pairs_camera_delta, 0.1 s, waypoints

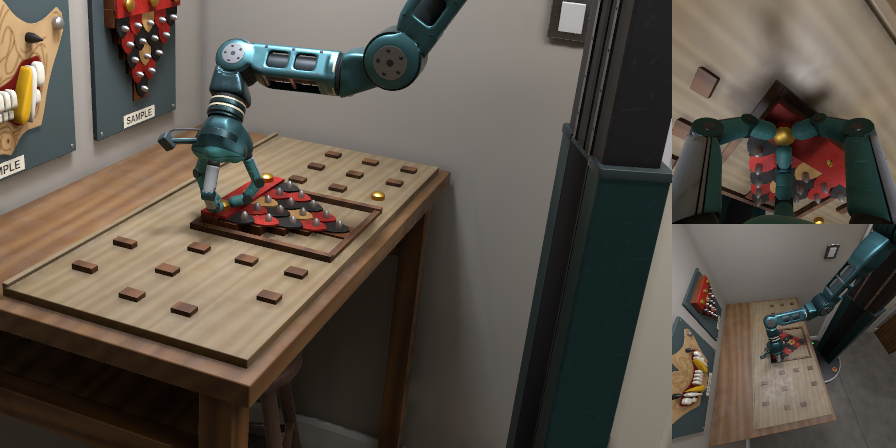R -191 -27 1440, -6 92 39, 25 -37 90, 21, tips 0 -19 135, 16 9 136, -16 9 136. Base. Camera 601, 7 -92 -39

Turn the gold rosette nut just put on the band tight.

position x=+1 y=+2 z=+1 rotation rx=-2.8 ry=+36.7 rz=+16.3 grip=-14 thumb thumb_x=+0 thumb_y=+12 thumb_z=-8 index index_x=-17 index_y=-8 index_z=-13 middle middle_x=+16 middle_y=-9 middle_z=-13 | base forward=+0 left=+0 turn_left=+0.0
